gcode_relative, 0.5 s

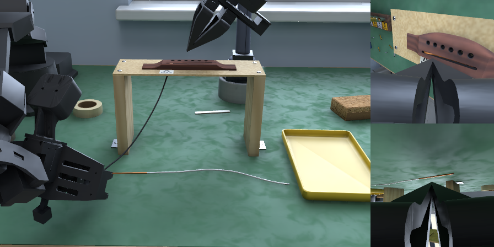R 436 -217 818, -79 31 -54, -35 -94 -3, 0. L 265 -95 964, 7 -59 -81, -10 80 -59, 0. Camera 949 -50 1141, -91 -7 -42, -8 100 1

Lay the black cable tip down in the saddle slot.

T1 G91 G1 X-0.1 Y0.3 Z0.3 A-0.2 B0.1 C-0.1 S19.4
T2 G91 G1 X2.4 Y2.5 Z4.9 A0.2 B0.0 C0.1 S40.0
